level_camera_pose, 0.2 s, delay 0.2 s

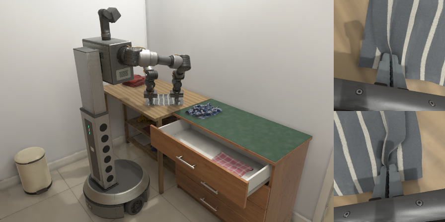R 70 872 2102, 0 95 31, 100 0 0, 3. L -151 873 2101, 0 95 31, 100 0 1, 2. Base. Camera 1670, -1 41 91, 100 2 0
R517718775500595531600500500003 L462718775500595531600500501002 B500500500

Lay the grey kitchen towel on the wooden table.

R519718775500595531600500500014 L461718775500595531600499501014
